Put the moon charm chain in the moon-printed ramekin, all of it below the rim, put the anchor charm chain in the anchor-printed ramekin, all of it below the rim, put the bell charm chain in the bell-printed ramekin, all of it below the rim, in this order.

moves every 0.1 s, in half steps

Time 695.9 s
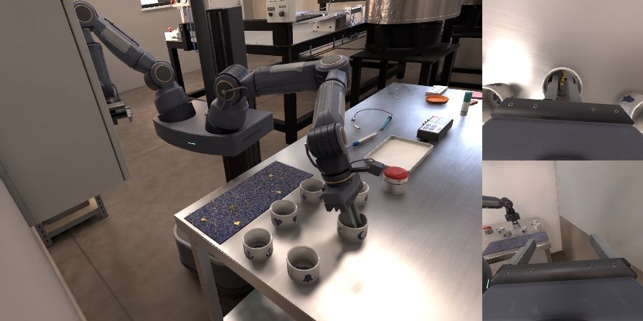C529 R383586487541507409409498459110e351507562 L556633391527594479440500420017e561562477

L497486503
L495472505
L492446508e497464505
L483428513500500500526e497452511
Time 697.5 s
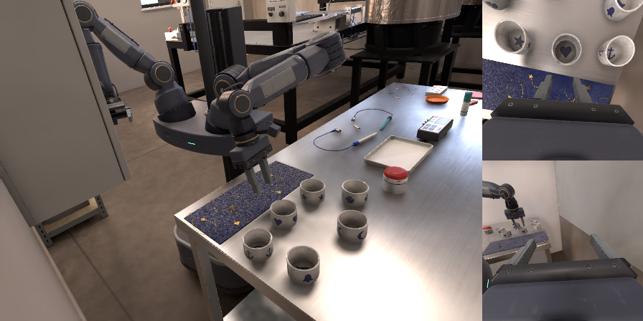C529 R383586487541507409409498459110e351507562 L501618421520596483438500422043e554544472

L420536543512500513500e484530457
L441556535515500519500e495552468
L466562520516500520500
L486556510514500519500
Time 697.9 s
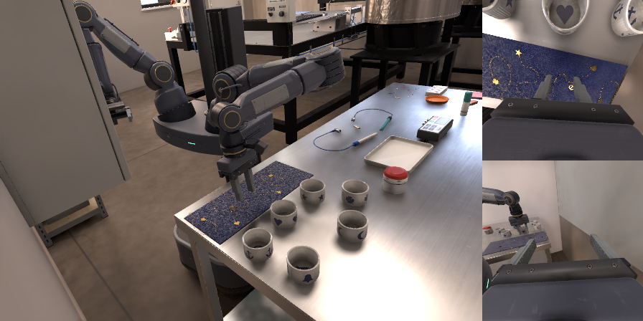C529 R383586487541507409409498459110e351507562 L490627427510599492438500422043e553553465

L497540503510500514500
L499524502507500509500
L501510502
hold
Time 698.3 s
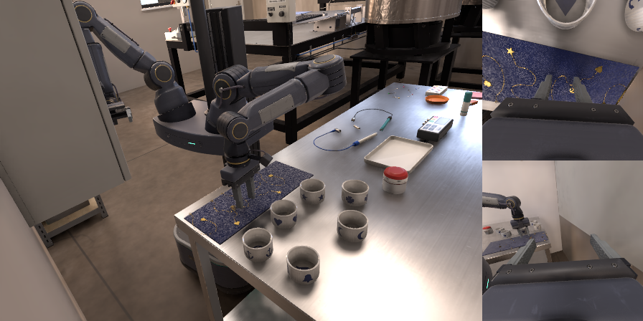C529 R383586487541507409409498459110e351507562 L490633427504600498438501422043e554558466

hold
hold
L500502500
L500506500
L502508499
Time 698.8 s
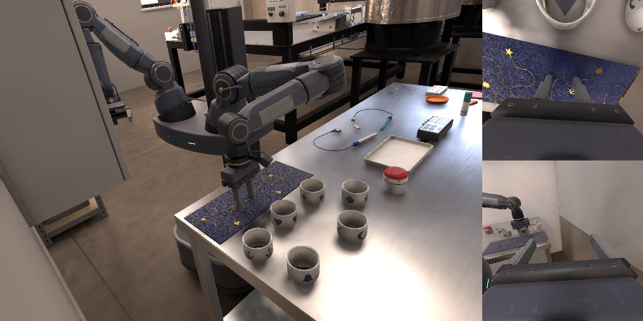C529 R383586487541507409409498459110e351507562 L490634427504600498438500422043e554559466

L502508499
L502508499
L500508500
L501508502
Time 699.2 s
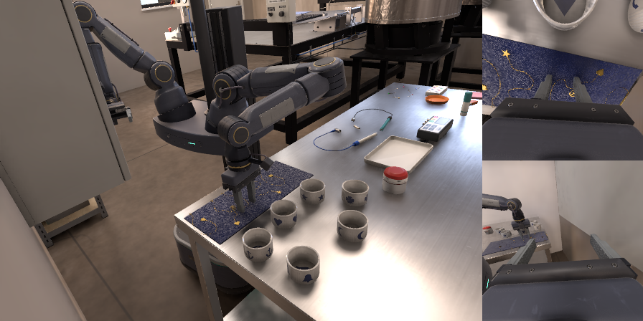C529 R383586487541507409409498459110e351507562 L490636426504600498438500422042e554560465

L501508502
L501498502
hold
hold
hold
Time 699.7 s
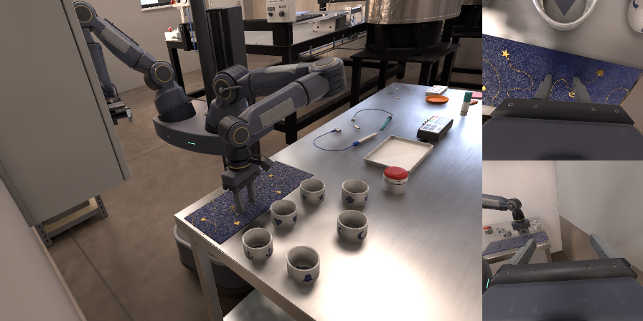C529 R383586487541507409409498459110e351507562 L490636426504600498438500422043e554560465

hold
hold
L501500502
L501500502500500500497
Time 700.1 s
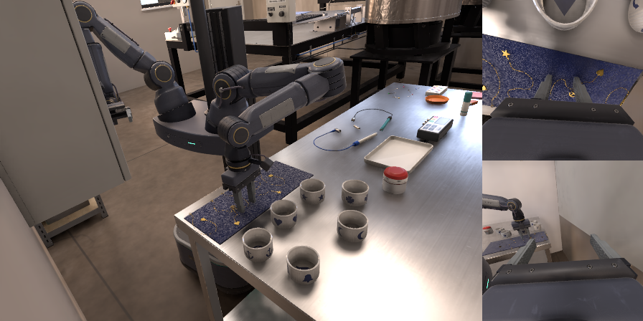C529 R383586487541507409409498459110e351507562 L490636426504600498438500422042e554560465

hold
hold
L501500504500500500497
hold
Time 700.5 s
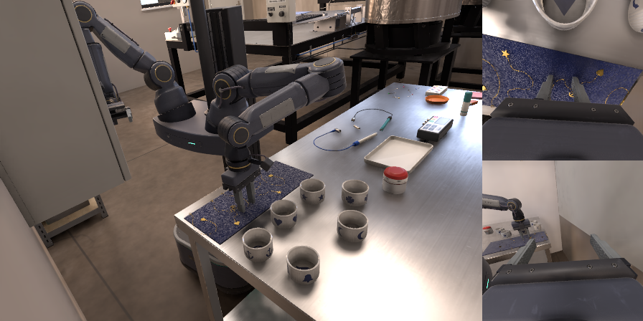C529 R383586487541507409409498459110e351507562 L490636426503600498438500422037e554560465

L501500504500500500497
hold
L501500502500500500497
hold
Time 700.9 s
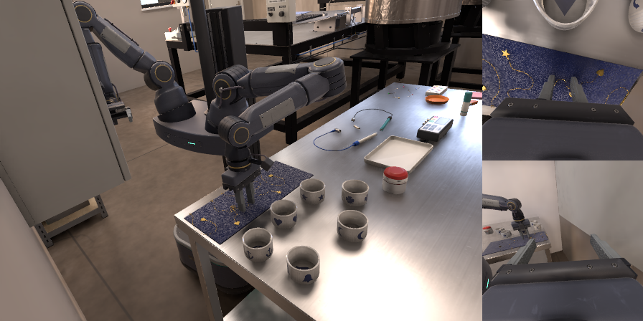C529 R383586487541507409409498459110e351507562 L490636426503600497438500422032e554560466

L501500502500500500497
hold
L501500502500500500497
hold
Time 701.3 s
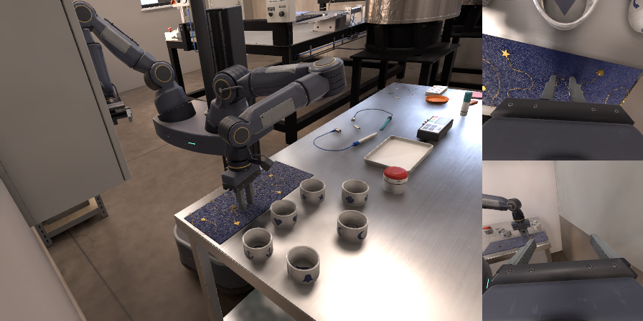C529 R383586487541507409409498459110e351507562 L490636426503600498438500422026e554560466

L501500502499500498497
hold
L501500502500500500497
hold
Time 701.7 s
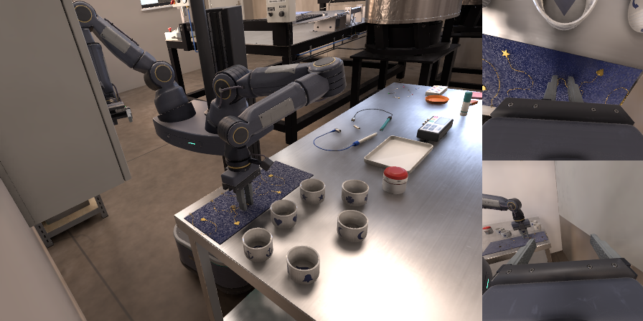C529 R383586487541507409409498459110e351507562 L490636426504600497438500422020e554560465

L501500504500500500497
hold
L501500504500500500497
hold
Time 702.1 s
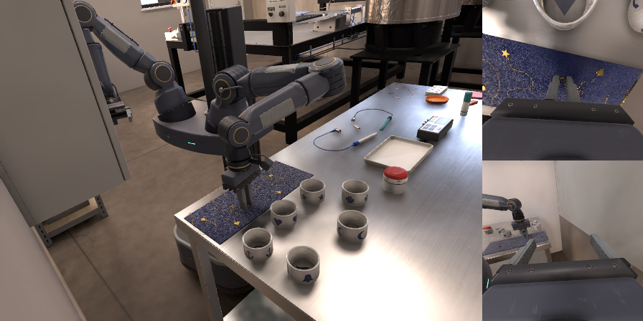C529 R383586487541507409409498459110e351507562 L490636426503600497438500422014e554560466

L501500502500500500497
hold
L501500502500500500497
hold
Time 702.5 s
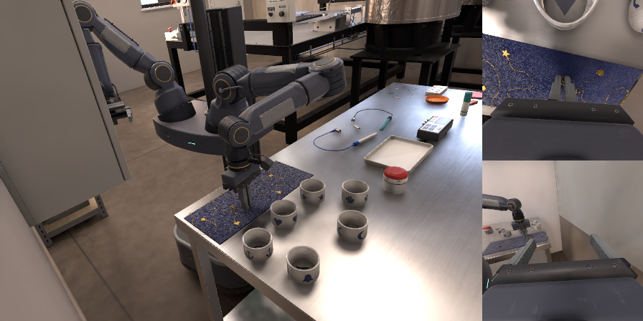C529 R383586487541507409409498459110e351507562 L490636426503600497438500422006e554560466

L501500502500500500497
hold
hold
hold
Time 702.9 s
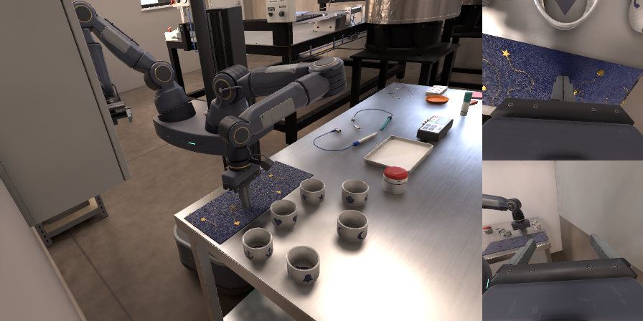C529 R383586487541507409409498459110e351507562 L490636426503600498438500422001e554560466

hold
hold
hold
hold
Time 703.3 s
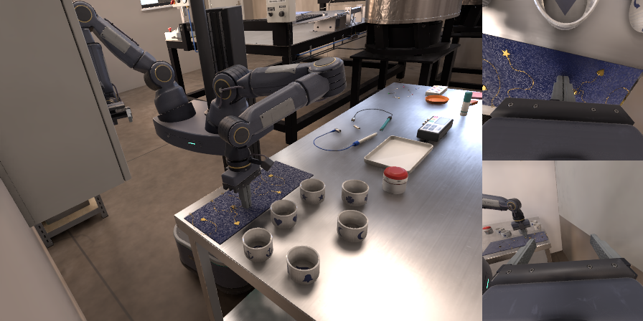C529 R383586487541507409409498459110e351507562 L490636426503600498438500422001e554560466

hold
hold
hold
hold
hold
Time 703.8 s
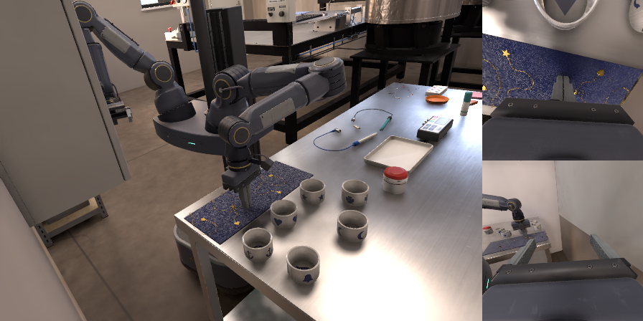C529 R383586487541507409409498459110e351507562 L490636426503600498438500422001e554560466

hold
hold
hold
hold
hold
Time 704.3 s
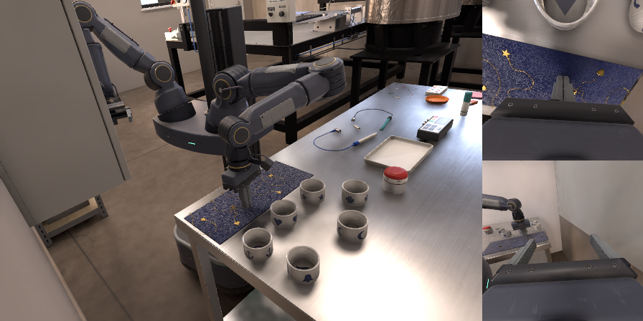C529 R383586487541507409409498459110e351507562 L490636426503600498438500422001e554560466

hold
hold
hold
hold
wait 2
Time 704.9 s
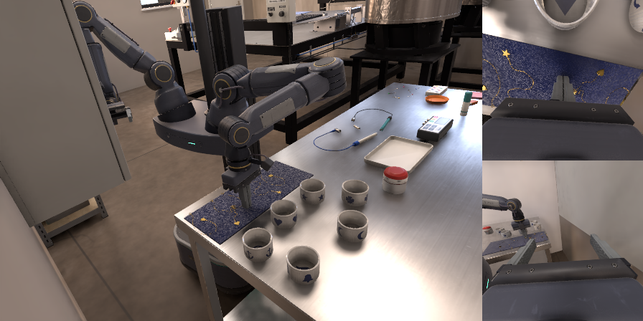C529 R383586487541507409409498459110e351507562 L490636426503600498438500422001e554560466

hold
hold
hold
hold
hold
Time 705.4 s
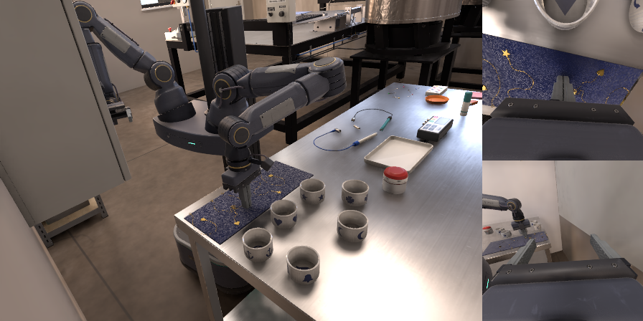C529 R383586487541507409409498459110e351507562 L490636426503600498438500422001e554560466

hold
hold
hold
hold
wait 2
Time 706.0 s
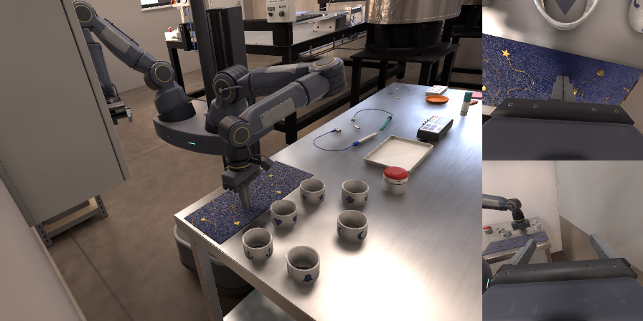C529 R383586487541507409409498459110e351507562 L490636426503600498438500422001e554560466

hold
hold
hold
hold
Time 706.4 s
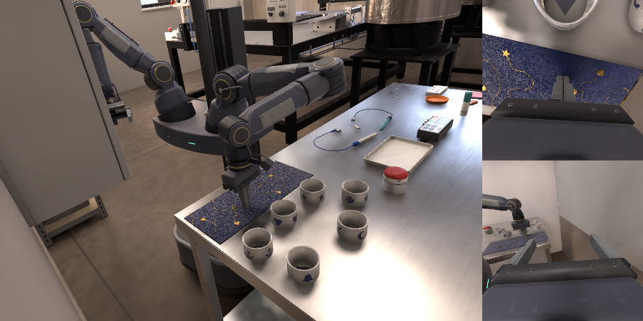C529 R383586487541507409409498459110e351507562 L490636426503600498438500422001e554560466

hold
hold
hold
hold
hold
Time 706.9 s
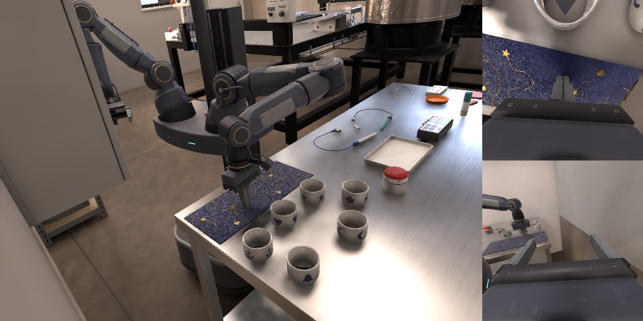C529 R383586487541507409409498459110e351507562 L490636426503600498438500422001e554560466

hold
hold
hold
hold
hold
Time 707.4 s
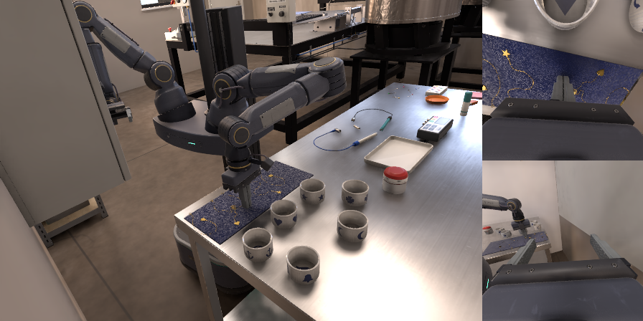C529 R383586487541507409409498459110e351507562 L490636426503600498438500422001e554560466

hold
hold
hold
hold
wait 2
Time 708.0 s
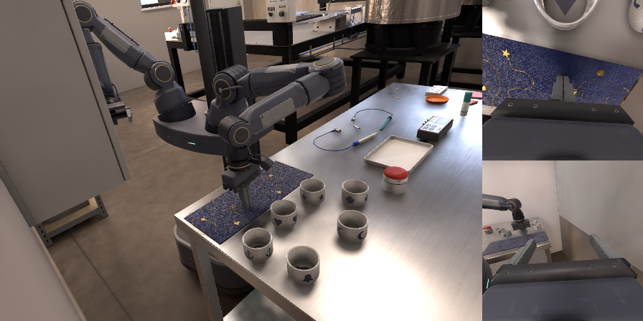C529 R383586487541507409409498459110e351507562 L490636426503600498438500422001e554560466

hold
hold
hold
hold
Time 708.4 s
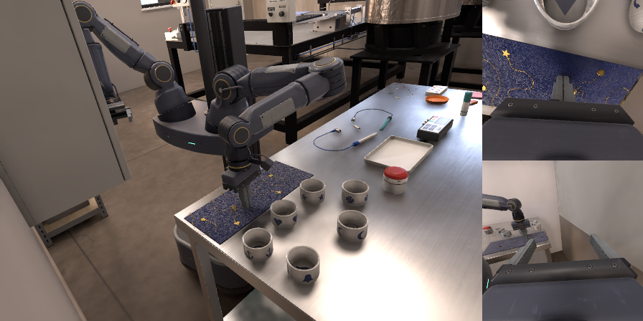C529 R383586487541507409409498459110e351507562 L490636426503600498438500422001e554560466

L498492501
L494482500
L486468494
L478460487
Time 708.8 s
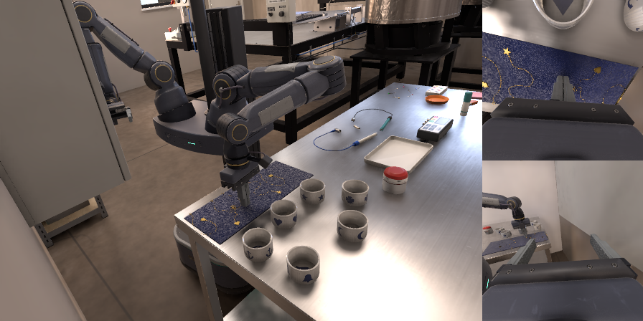C529 R383586487541507409409498459110e351507562 L489633426503600498438500422001e554558465

L471466477
L467476470
L470494465
L475506463
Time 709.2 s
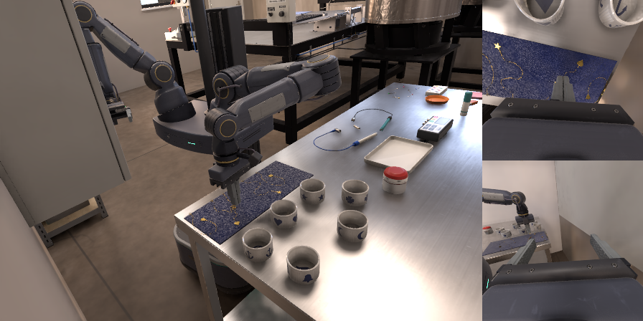C529 R383586487541507409409498459110e351507562 L483629420503600498438500422001e548557458

L480512464
L484510465
L487508468
L490504472
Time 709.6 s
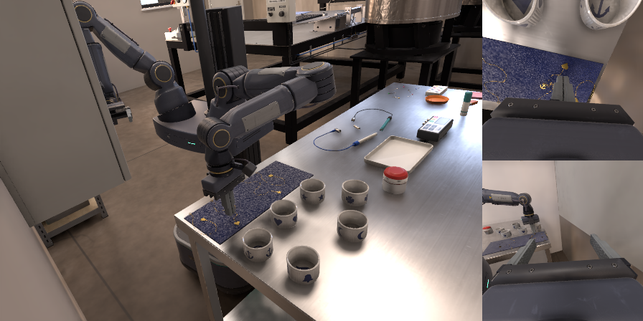C529 R383586487541507409409498459110e351507562 L479631412503600498438500422001e544560453

L491502474
L491500474
L491498474
L491498475
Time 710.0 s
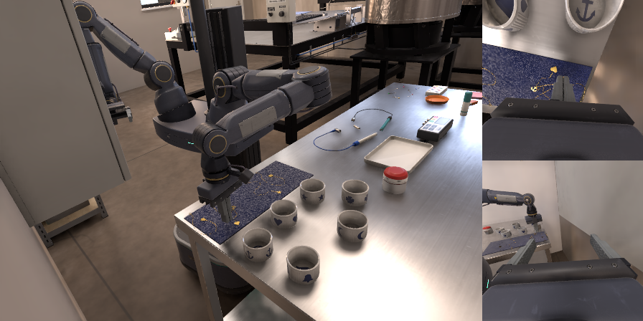C529 R383586487541507409409498459110e351507562 L478632407503600498438500422001e540561450

L492498479
L493500483
hold
hold
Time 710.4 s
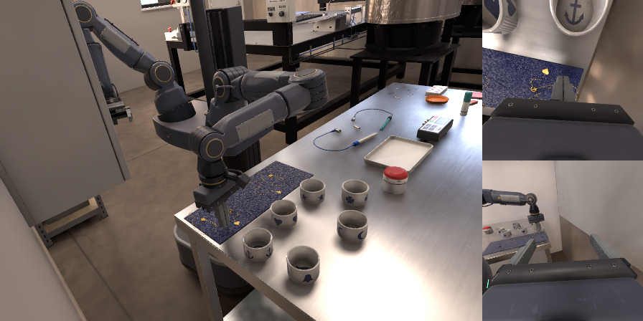C529 R383586487541507409409498459110e351507562 L476632403503600498438500422001e538562448

hold
hold
L500504500
L500512500
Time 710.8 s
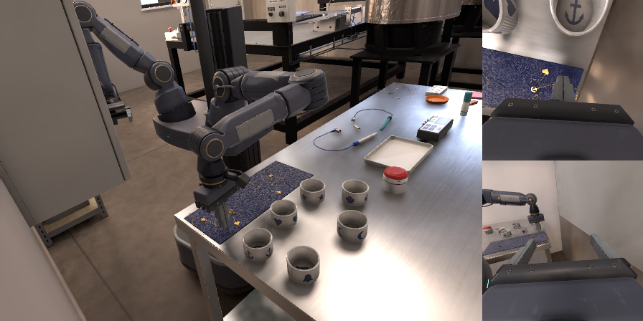C529 R383586487541507409409498459110e351507562 L476632403503600498438500422001e538562448

L499516502
L499514502500500500519
hold
hold
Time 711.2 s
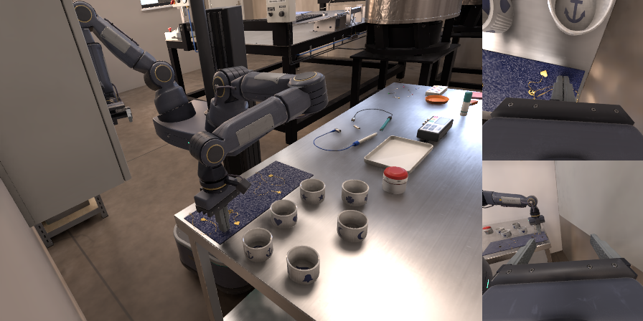C529 R383586487541507409409498459110e351507562 L476635403503600498438500422001e538564447

hold
L501498502
hold
hold
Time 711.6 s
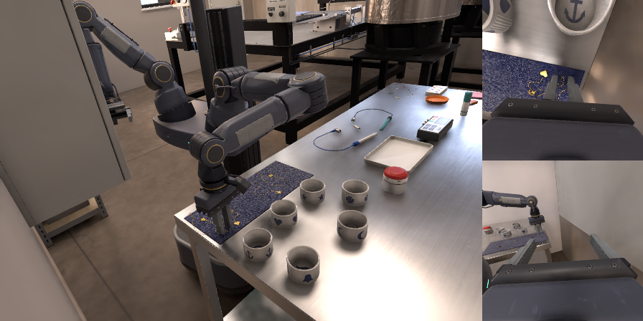C529 R383586487541507409409498459110e351507562 L476635403503600498438500422020e538564447

L501494502498504499500
L501490504498510499500
L502482506496518499500
L503478510496526499500
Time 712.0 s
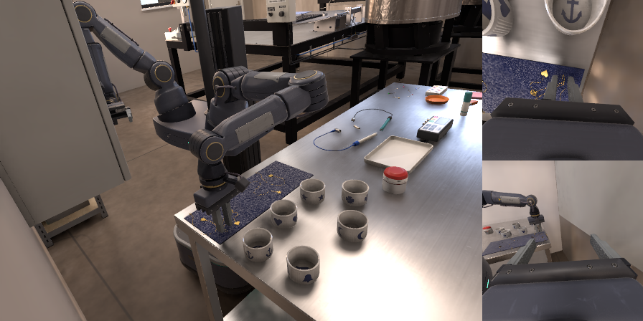C529 R383586487541507409409498459110e351507562 L476634403504600496434500425020e538563448

L504480513493532498500
L503488520493538498500
L504494522493538498500
L504496524493538498500
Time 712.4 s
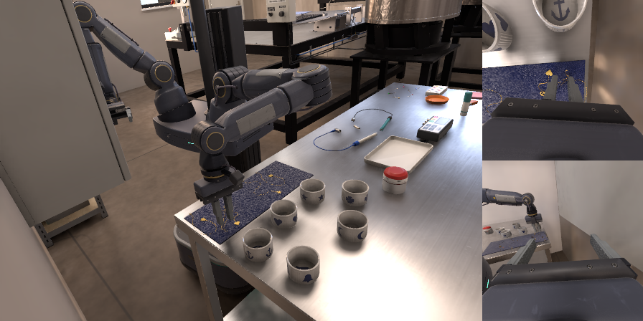C529 R383586487541507409409498459110e351507562 L477631406503599490416498445020e541560451

L503498524493538498500
L503498524493538498500
L504498524493536498500
L504498524493536498500e522504521
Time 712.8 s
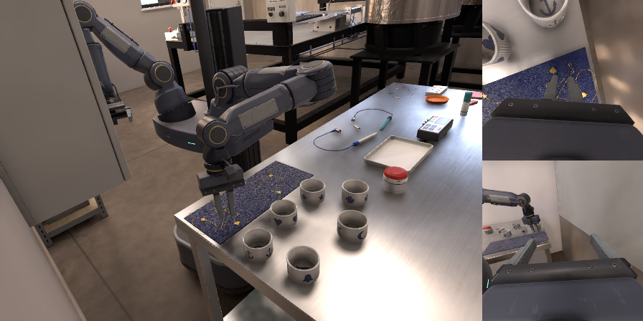C529 R383586487541507409409498459110e351507562 L477631410502599485406497466020e545558454

L505498526493538498500e520502521
L503500526493538498500
L503498524493538498500
L503498524493538498500
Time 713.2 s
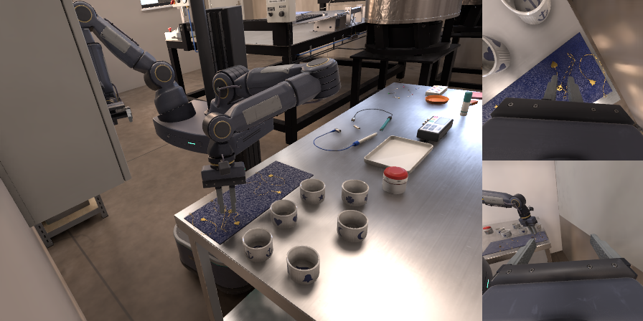C529 R383586487541507409409498459110e351507562 L478631415499598480400498493020e549558459

L504500524493536498500
L504504522494534500500
L502506516494530500500
L501508510496524499500
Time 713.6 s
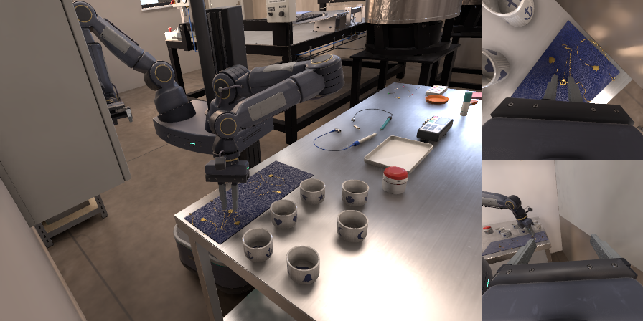C529 R383586487541507409409498459110e351507562 L479632419494597476402499520020e552558463

L500506508498516499500
L502504506498508501500
L501502504498504501500
hold
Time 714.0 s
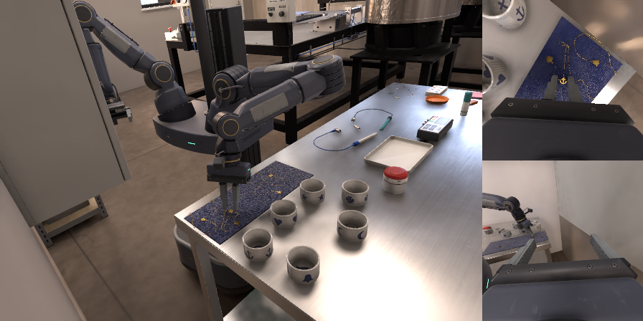C529 R383586487541507409409498459110e351507562 L479633420492597475404500528020e553558465

hold
hold
hold
L499502502
L499506502500502500500
